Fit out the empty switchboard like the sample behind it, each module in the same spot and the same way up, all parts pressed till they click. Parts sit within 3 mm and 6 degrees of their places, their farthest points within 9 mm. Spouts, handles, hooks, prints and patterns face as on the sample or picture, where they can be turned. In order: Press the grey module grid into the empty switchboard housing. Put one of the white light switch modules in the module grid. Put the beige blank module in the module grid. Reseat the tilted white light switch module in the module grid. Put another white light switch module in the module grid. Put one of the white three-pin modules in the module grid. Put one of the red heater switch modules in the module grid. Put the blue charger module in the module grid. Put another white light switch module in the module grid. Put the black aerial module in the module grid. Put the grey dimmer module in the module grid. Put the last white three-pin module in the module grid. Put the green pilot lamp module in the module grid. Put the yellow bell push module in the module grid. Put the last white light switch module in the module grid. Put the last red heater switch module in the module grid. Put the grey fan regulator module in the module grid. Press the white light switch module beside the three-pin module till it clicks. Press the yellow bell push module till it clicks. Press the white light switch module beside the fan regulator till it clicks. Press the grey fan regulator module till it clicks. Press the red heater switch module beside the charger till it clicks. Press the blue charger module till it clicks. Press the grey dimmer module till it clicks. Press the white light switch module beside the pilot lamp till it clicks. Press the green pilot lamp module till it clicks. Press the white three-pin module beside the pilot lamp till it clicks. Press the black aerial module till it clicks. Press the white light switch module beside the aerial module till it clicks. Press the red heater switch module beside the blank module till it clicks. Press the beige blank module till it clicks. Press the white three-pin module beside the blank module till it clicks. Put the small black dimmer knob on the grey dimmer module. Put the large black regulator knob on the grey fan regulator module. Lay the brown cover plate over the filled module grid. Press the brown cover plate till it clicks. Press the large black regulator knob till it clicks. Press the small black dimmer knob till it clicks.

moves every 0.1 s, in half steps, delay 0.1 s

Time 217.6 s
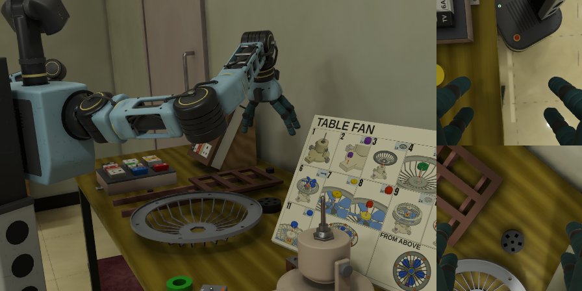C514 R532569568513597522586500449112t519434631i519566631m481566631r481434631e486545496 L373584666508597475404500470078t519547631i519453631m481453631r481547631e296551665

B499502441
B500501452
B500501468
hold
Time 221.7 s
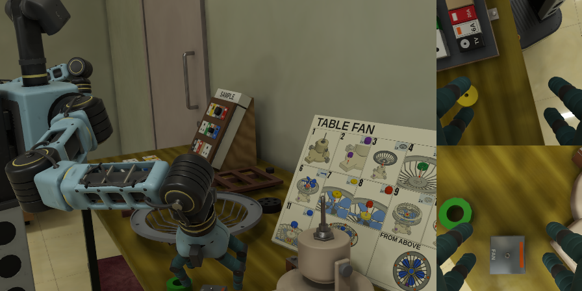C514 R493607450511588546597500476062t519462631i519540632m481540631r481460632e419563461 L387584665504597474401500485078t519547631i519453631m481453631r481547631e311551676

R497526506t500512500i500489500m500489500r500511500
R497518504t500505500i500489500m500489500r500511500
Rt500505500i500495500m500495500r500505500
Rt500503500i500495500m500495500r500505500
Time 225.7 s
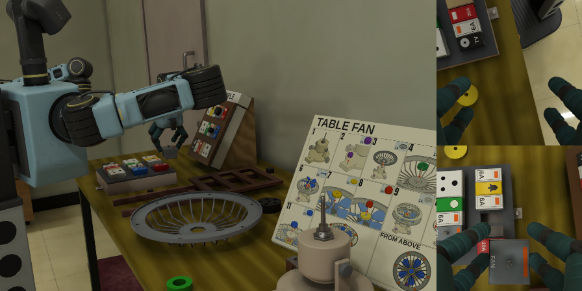C514 R452591642483589543593500537036t519474631i519526631m481528631r481472631e490536547 L387584665504597474401500485078t519547631i519453631m481453631r481547631e311551676

R445526537e483510556
R471522518502496500500m500483496e490508531
Rr500518496
Rr500518495
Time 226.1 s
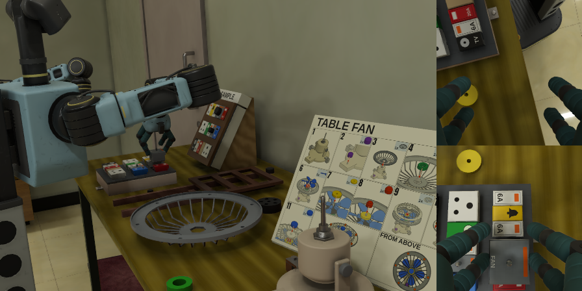C514 R445595647481589542592500540036t519474631i519526631m481528631r481472631e488537554 L387584665504597474401500485078t519547631i519453631m481453631r481547631e311551676

Rm500482495
Rr500519495
R498498498
R499502496502500500500m500481495
R497510494504500501500r500520494
R499518494504498501500
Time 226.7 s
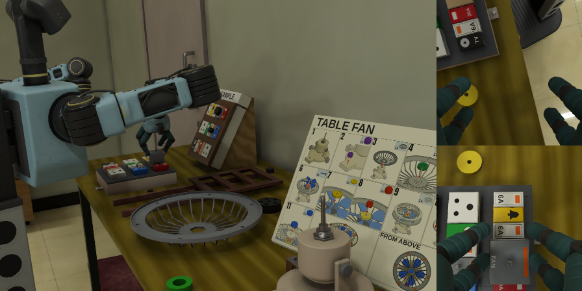C514 R445595647481588543592500540036t519474631i519526631m481528631r481472631e488538554 L387584665504597474401500485078t519547631i519453631m481453631r481547631e311551676

R499524494504498501500m500480495
R499524496
R499522496m500480494r500521494
R500520498m500479494
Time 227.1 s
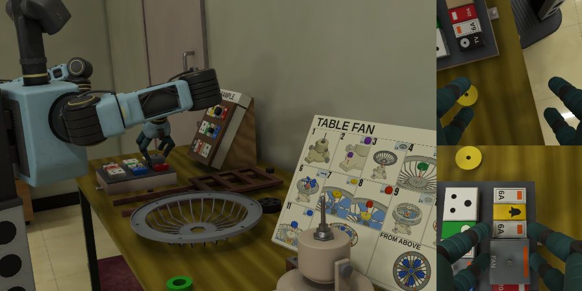C514 R445599646480587545591500541036t519474631i519526631m481528631r481472631e488540554 L387584665504597474401500485078t519547631i519453631m481453631r481547631e311551676

R500522498
R500522498
R500522498m500478494r500522493
R500518498m500478493
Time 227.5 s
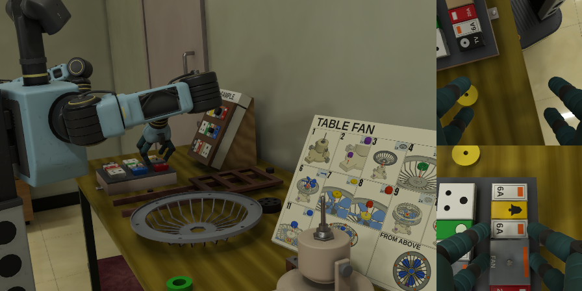C514 R445602647480587545591500541036t519474631i519526631m481528631r481473631e488541554 L387584665504597474401500485078t519547631i519453631m481453631r481547631e311551676

hold
R500508498m500477493r500522493
hold
Rr500523493
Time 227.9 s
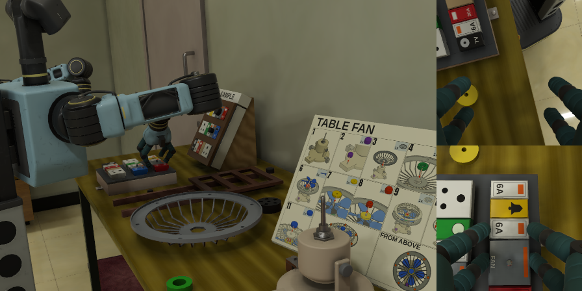C514 R445604647480587544591500541036t519474631i519526631m481528631r481472631e488542554 L387584665504597474401500485078t519547631i519453631m481453631r481547631e311551676

Rm500477493
Rt500494500i500507500m500482495r500517495
R498502498t500485500i500516500m500493497r500507497
R498500498m500496498r500504498
R498498498m500498499r500502499
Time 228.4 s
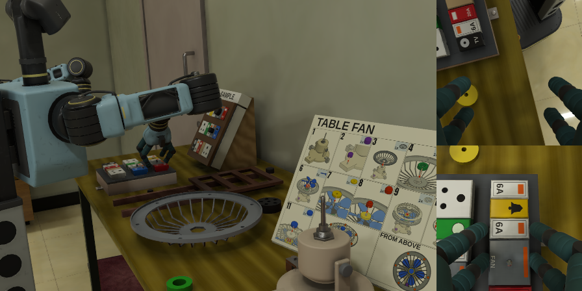C514 R445604647481587544591500541054t519464632i519534631m481528631r481472631e488542554 L387584665504597474401500485078t519547631i519453631m481453631r481547631e311551676

R500494498m500500499r500500499
R501484496m500502500r500497500
R501474496m500504500r500495500
R499460496m500507501r500494501
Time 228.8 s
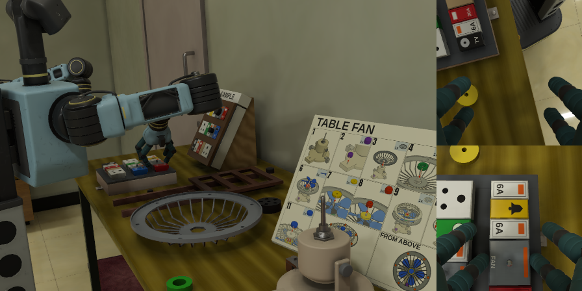C514 R445603647480587545591500541066t519459631i519541631m481530630r481470630e489541554 L387584665504597474401500485078t519547631i519453631m481453631r481547631e311551676

R498452498m500509501r500491501
R500452498m500509501r500492501e496474497
R500460498m500506500r500494500e496478499
R500474498
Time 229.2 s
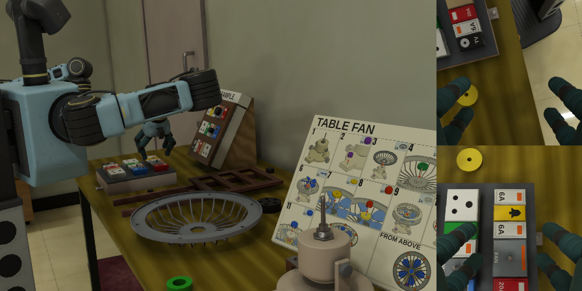C514 R445595647480587545591500541066t519459631i519541631m481539631r481461631e488538553 L387584665504597474401500485078t519547631i519453631m481453631r481547631e311551676

Rr500498500
hold
hold
hold
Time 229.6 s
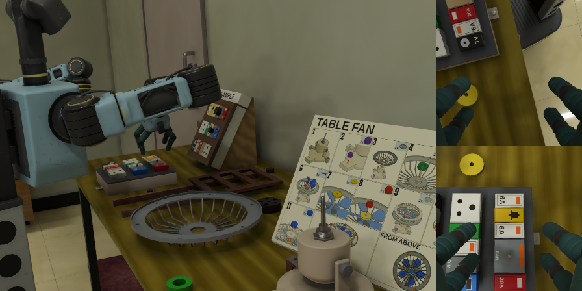C514 R445593647480587545591500541066t519459631i519541631m481541631r481459631e488537553 L387584665504597474401500485078t519547631i519453631m481453631r481547631e311551676

hold
hold
R499500494
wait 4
R494488511498500500500t500512500i500488500m500488500r500512500 L500488512
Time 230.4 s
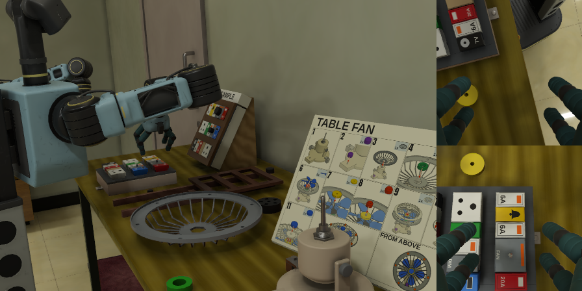C514 R444593646480587545591500541066t519459631i519541631m481541631r481459631e488537553 L387584665504597474401500485078t519547631i519453631m481453631r481547631e311551676

R486480530496502497500 L502476529
R474482557494502497500t500512500i500488500m500488500r500512500 L507474557
R466492578491502495500t500512500i500488500m500488500r500512500 L508482578
R463508586490500497500t500513500i500488500m500488500r500512500 L509494586
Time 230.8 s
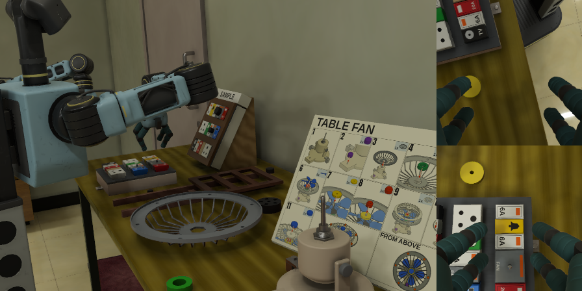C514 R441591654482589542592500540039t519473631i519528631m481528631r481472631e484536562 L388581673504596474401500485078t519547631i519453631m481453631r481547631e313549677

R466520578490500497500t500512500i500487500m500488500r500513500 L509504582
R475530555t500506500i500494500m500495500r500506500 L506514563
R484532532t500504500i500494500m500495500r500506500 L504520543
R492524513500500498500t500504499i500496499m500496499r500505499
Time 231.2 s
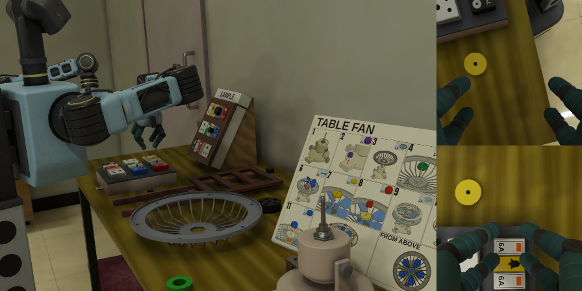C514 R437595665483591537592501540017t519484632i519518631m481518631r481482631e476539574 L389582685504596473401500485078t519547631i519453631m481453631r481547631e315547679

R497512504t500509497i500487496m500487496r500513496e491500511 L501508508
Rt500500499i500499500m500498500r500501500 L500502500
Rt500497501i500501501m500500501
hold
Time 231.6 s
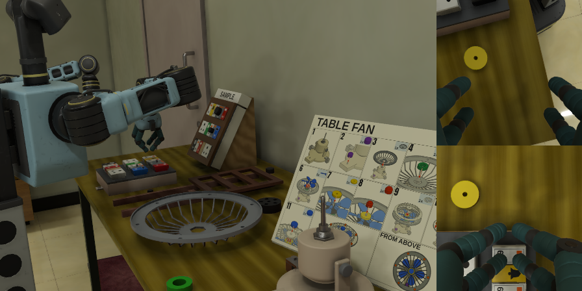C514 R436597666484591537592500540009t519487630i519512630m481513630r481488630e475539575 L389584687504596474401500485078t519547631i519453631m481453631r481547631e315547679

Rt500498501r500498501
Ri500501500
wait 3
L501496494
hold
hold
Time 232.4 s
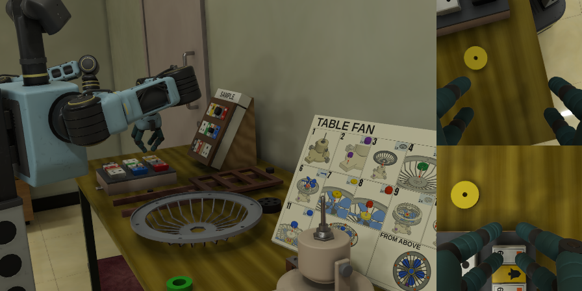C514 R436597666484591537592500540013t519486631i519514631m481514631r481486631e475539575 L389583686504597474401500485078t519547631i519453631m481453631r481547631e315547679

L501498496
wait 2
R498520498
R498542498
R500552498
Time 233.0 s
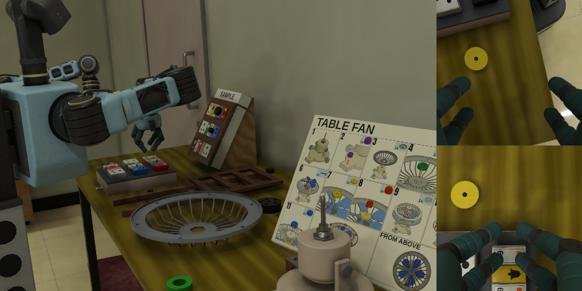C514 R436599666484591537592500540013t519486631i519514631m481514631r481486631e475540575 L389583686504597474401500485078t519547631i519453631m481453631r481547631e315547679

R500546498
R501536496
R503522496
R502498498m500503502r500496502
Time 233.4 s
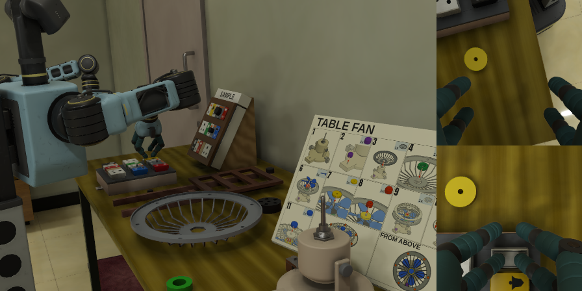C514 R436603666484591537592500540013t519486631i519514631m481512629r481489629e475542576 L389583686504597474401500485078t519547631i519453631m481453631r481547631e315546679

R502474500
R505460493m500506503r500494503
R507458479m500503501r500497501
R511476465m500501500r500499500e520480472
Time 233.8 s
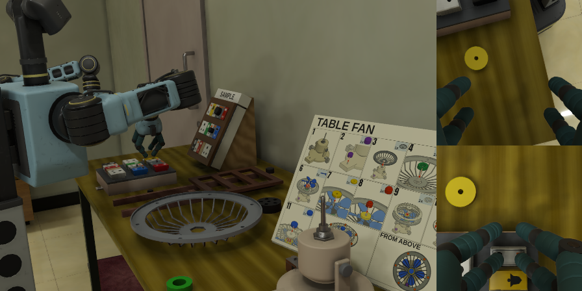C514 R437599666484592537592500540013t519486631i519514631m481515632r481485632e476540574 L389584687504596474401500485078t519547631i519453631m481453631r481547631e315547679

R513500463r500501500
R511524475m500499500
R506538487r500501500
R501542494m500499500
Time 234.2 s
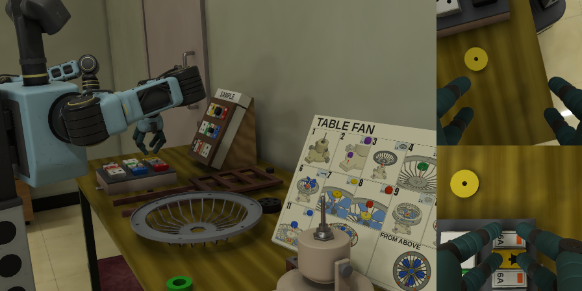C514 R439600661484591537592500540013t519486631i519514631m481515632r481485632e479540571 L389583686504597474401500485078t519547631i519453631m481453631r481547631e315547679

R499538496
R501536496r500499500
R500524498
R500500498
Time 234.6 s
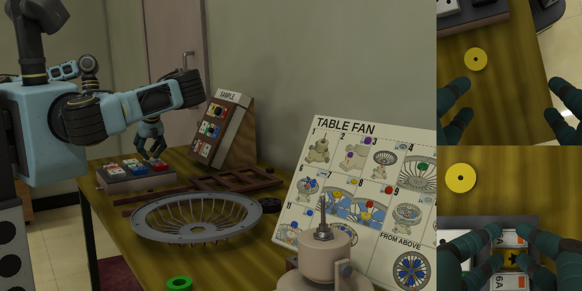C514 R438602661484591538592499540013t519486631i519514631m481514631r481486630e479541571 L389583686504597474401500485078t519547631i519453631m481453631r481547631e315547679

R503476496
R506462487r500498502
R507458477r500499501
R508478467e516482474
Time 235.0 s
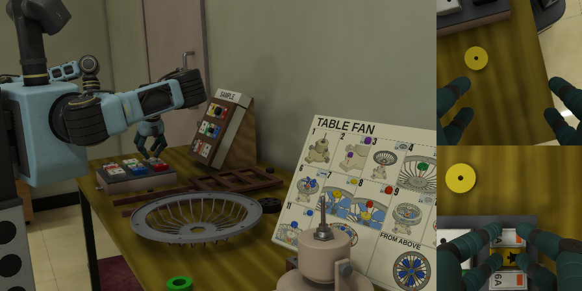C514 R439599660484591537592500540013t519486631i519514631m481514631r481485631e480539569 L389584687504596474401500485078t519547631i519453631m481453631r481547631e315547679

R511502465r500501500
R509524475
R508538485
R503542494
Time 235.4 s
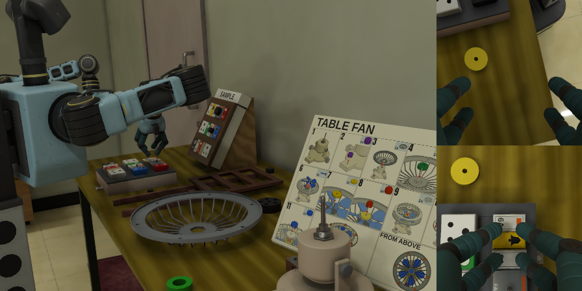C514 R441600655484591537592500540013t519486631i519514631m481514631r481485631e482539566 L389583686504597474401500485078t519547631i519453631m481453631r481547631e315547679

R501538496
R501538496
R500524498
R502500498
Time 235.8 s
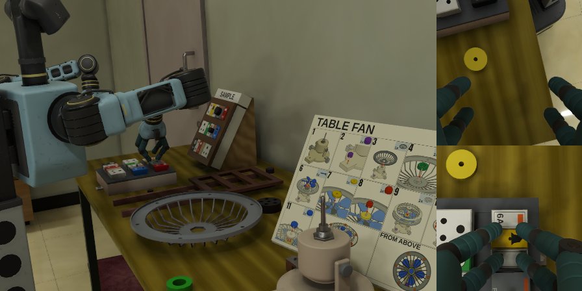C514 R441602655484591538592499540013t519486631i519514631m481515631r481486630e482540566 L389583686504597474401500485078t519547631i519453631m481453631r481547631e315546679

R503476494r500499501
R508464483
R512458467
R516476454e519482460
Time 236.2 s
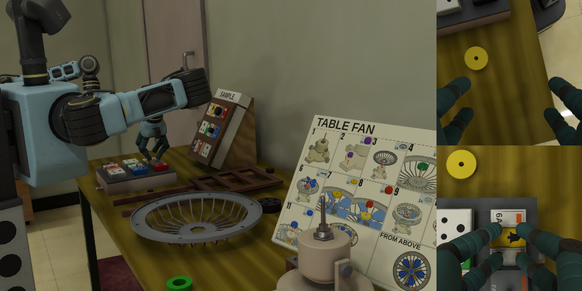C514 R442599654484592537592500540013t519486631i519514631m481514631r481485631e483538564 L389584687504596474401500485078t519547631i519453631m481453631r481547631e315547679

R519502450
R515526464
R509538479
R503542490
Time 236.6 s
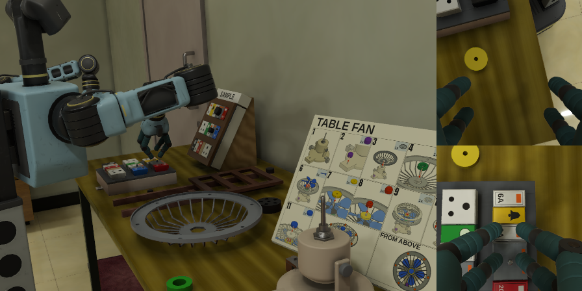C514 R445600647484591538592500540013t519486631i519514631m481514631r481485631e486538558 L389583686504597474401500485078t519547631i519453631m481453631r481547631e315547679

R499538496
R499538496
R500530498
hold
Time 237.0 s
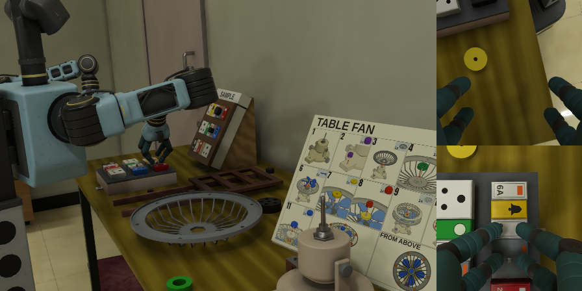C514 R444602647484591538592499540013t519486631i519514631m481515631r481486630e486539558 L389583686504597474401500485078t519547631i519453631m481453631r481547631e315547679

hold
R502500498
R503476494
R508464483r500499502
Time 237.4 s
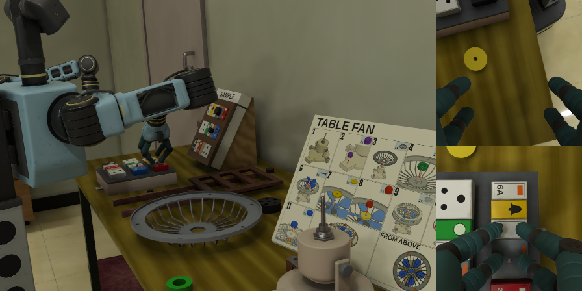C514 R444602647484592537592500540013t519486631i519514631m481515631r481486631e486539558 L389584686504597474401500485078t519547631i519453631m481453631r481547631e316547679

R512458467r500500501e510478467
R514478453
R517500450r500500499
R515524464r500500499
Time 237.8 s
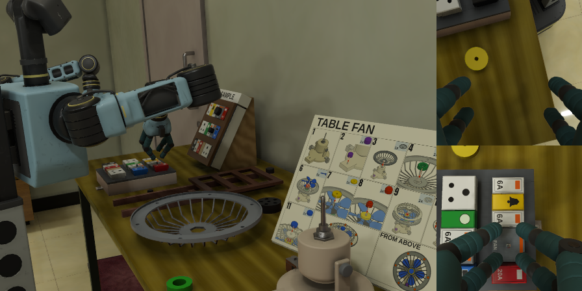C514 R447597642484591537592500540013t519486631i519514631m481514631r481485632e489537552 L389583686504597474401500485078t519547631i519453631m481453631r481547631e315547679

R509538479
R503544492
R501540496
R499536496
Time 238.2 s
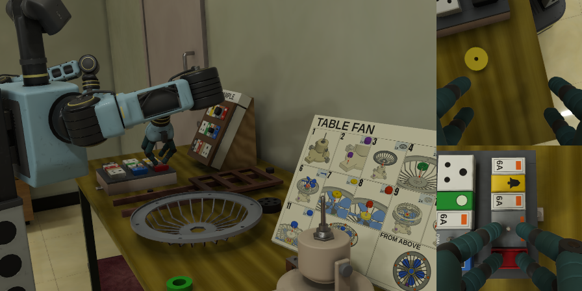C514 R448602639484591538592500540013t519486631i519514631m481514631r481485630e490539550 L389583686504597474401500485078t519547631i519453631m481453631r481547631e315547679

R501524496
R501500496r500500501
R497476496m500500501r500500502e498486498
R474464484e497474496
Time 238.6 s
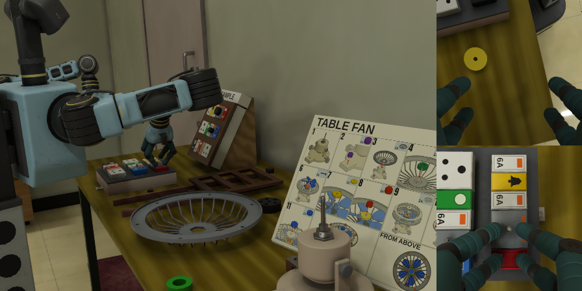C514 R448602639484592537592499540013t519486631i519514631m481515631r481486630e490539550 L389584686504597474401500485078t519547631i519453631m481453631r481547631e315547679

R443458472
R416476461
R410500460r500500499
R433526469
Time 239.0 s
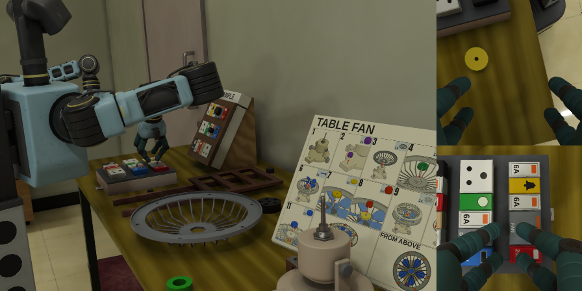C514 R439597634484591537592500540013t519486631i519514631m481515631r481486632e488534551 L389583686504597474401500485078t519547631i519453631m481453631r481547631e315547679

R464540483
R489542492
R497540496
R499536496
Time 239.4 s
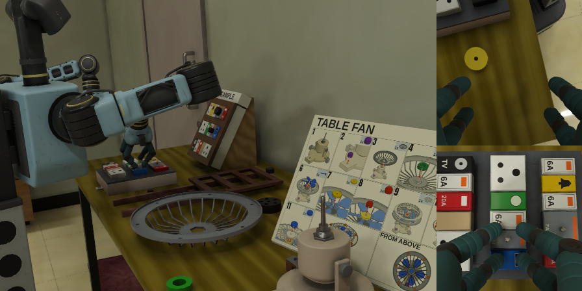C514 R433601632484591538592499540013t519486631i519514631m481515631r481487630e488536553 L389583686504597474401500485078t519547631i519453631m481453631r481547631e315547679

R500524498r500498502e499504504
R501500496r500497502
R500476498
R497462508r500496503
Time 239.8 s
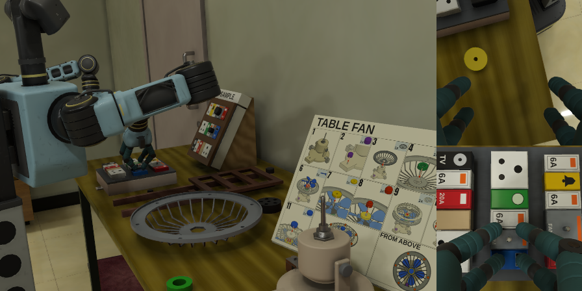C514 R432602632484592537592499540013t519486631i519514631m481515630r481487630e488535553 L389584686504597474401500485078t519547631i519453631m481453631r481547631e315547679

R492458517r500498501
R487478524r500501500
R484502528r500501499
R489524521
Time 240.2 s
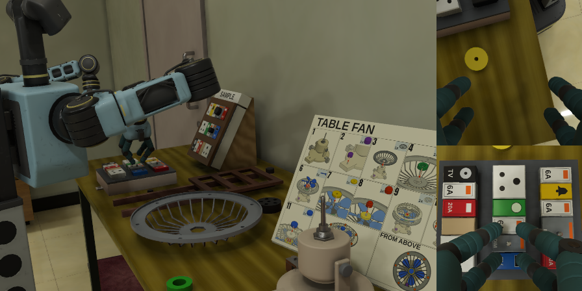C514 R431597635484591537592500540013t519486631i519514631m481515631r481485632e486534556 L389583686504597474401500485078t519547631i519453631m481453631r481547631e315547679

R496538512
R500542502
R498538498
R499536496
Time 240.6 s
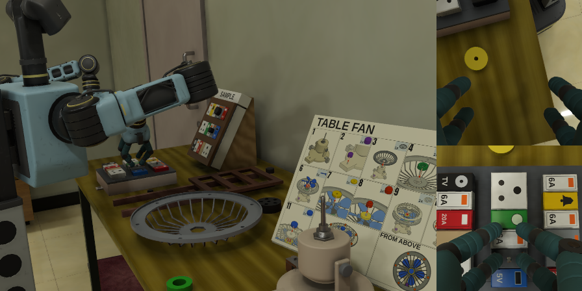C514 R430602637484591537592500540013t519486631i519514631m481515631r481485630e486536558 L389583686504597474401500485078t519547631i519453631m481453631r481547631e315547679

R500522498
R500500498e500494498
R500476500m500499501r500500502
R497462508
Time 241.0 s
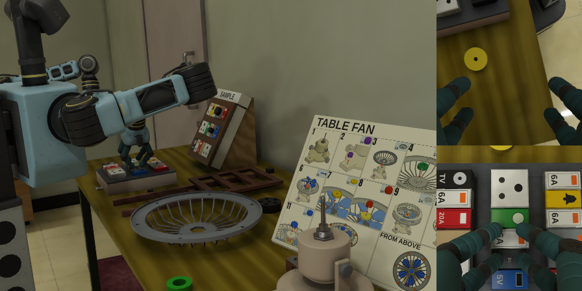C514 R430602637484592537592500540013t519486631i519514631m481515631r481485630e485535558 L389584686504597474401500485078t519547631i519453631m481453631r481547631e315547679

R492458517
R485478524
R484502528r500500499
R489524521
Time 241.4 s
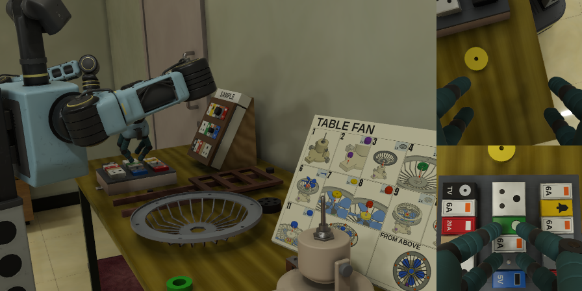C514 R429597640484592537592500540013t519486631i519514631m481515631r481485632e484534561 L389583686504597474401500485078t519547631i519453631m481453631r481547631e315547679

R495538509
R498542502
R500538498
R501538496 L500500498
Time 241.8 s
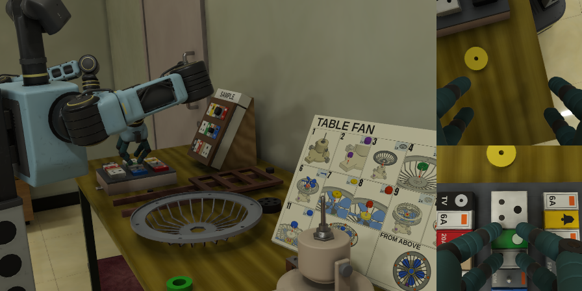C514 R428601643484591538592500540013t519486631i519514631m481515631r481486630e483536563 L389583686504597474401500485078t519547631i519453631m481453631r481547631e315546679

Rr500499501
Rr500499502
hold
Rm500500502
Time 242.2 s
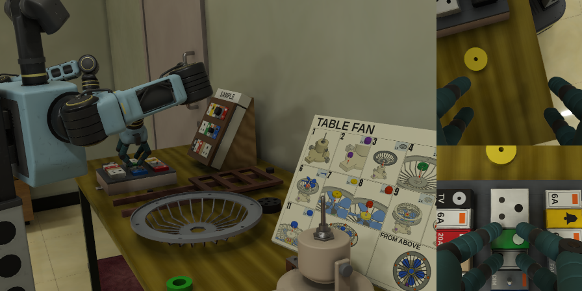C514 R428603643484592537592499540013t519486631i519514631m481515630r481486630e483536564 L389583686504597474401500485078t519547631i519453631m481453631r481547631e315546679

Rr500499503
R502512498e500500500
R502486498m500500502r500498503e499486496
R499470504e496482497
R494460513
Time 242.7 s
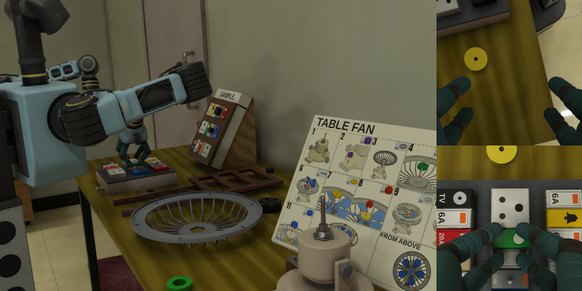C514 R428602643484592536592500540013t519486631i519514631m481515632r481486632e482535563 L389584686504597474401500485078t519547631i519453631m481453631r481547631e316547679

R487466521r500500499
R484488526m500500499
R487512524
R492532515
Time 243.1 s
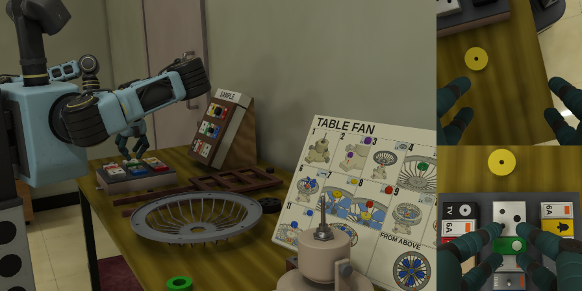C514 R426598647484592537592500540013t519486631i519514631m481515632r481485632e480534567 L389583686504597474401500485078t519547631i519453631m481453631r481547631e315547679

R497542506
R500542500
R501538496
R500536498
